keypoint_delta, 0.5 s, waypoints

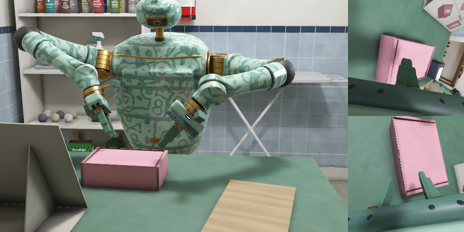R -206 378 1346, 42 79 -45, -11 -45 -89, 53. L -32 372 1198, -67 73 -10, -74 -66 12, 0. Base. Camera 500, 0 24 97, 100 0 0

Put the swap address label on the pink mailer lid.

R369509540529467457530450484 L475486491516517508526518505 B500499500
